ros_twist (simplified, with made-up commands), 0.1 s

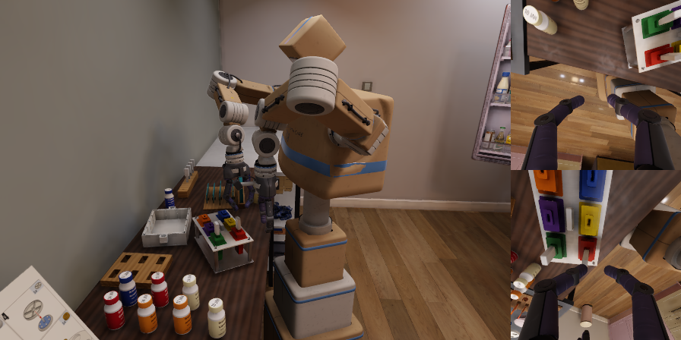R 301 46 188, -7 20 -98, -97 -25 2, 24, tips 0 -21 146, 0 20 146. L 278 237 220, -1 0 -100, -9 -100 0, 34, tips 0 26 146, 0 -25 146. Base. Camera 531 1016 683, -26 -90 -35, -96 28 -1

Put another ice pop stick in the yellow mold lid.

right_twist: {linear: {x: -0.007, y: -0.027, z: 0.002}, angular: {x: 0.02, y: -0.01, z: 0.00}}
right_gripper: {position: 0.024}
right_thumb: {thumb_x: 0.000, thumb_y: 0.000, thumb_z: 0.000}
right_index: {index_x: 0.000, index_y: 0.000, index_z: 0.000}
left_twist: {linear: {x: -0.007, y: -0.028, z: 0.007}, angular: {x: 0.02, y: -0.01, z: 0.00}}
left_gripper: {position: 0.035}
left_thumb: {thumb_x: 0.000, thumb_y: 0.000, thumb_z: 0.000}
left_index: {index_x: 0.000, index_y: 0.000, index_z: 0.000}
cmd_vel: {linear: {x: -0.026, y: -0.092}, angular: {z: 0.19}}
